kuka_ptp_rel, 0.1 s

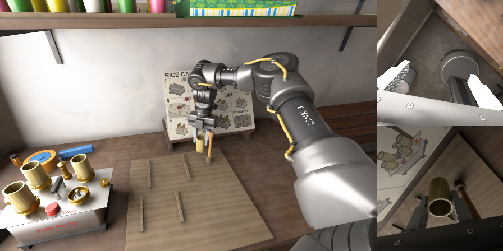R joints 113 39 -126 69 -77 29 -6, 589 -433 96, -5 8 -100, -85 -53 0, 40. L joints -9 135 30 126 -72 44 155, 361 395 281, 0 0 -100, 10 -99 0, 110. Torso joints 603. Base. Head -34 32. Camera 124 -51 541, 70 -48 -53, -56 -83 0

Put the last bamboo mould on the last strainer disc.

R: PTP_REL {A1 1.27, A2 -0.57, A3 -0.82, A4 2.28, A5 1.36, A6 -0.16, A7 4.26}
R: GRIP(30.2)
L: PTP_REL {A1 0.04, A2 0.03, A3 -0.01, A4 -0.07, A5 -0.04, A6 0.07, A7 -0.08}
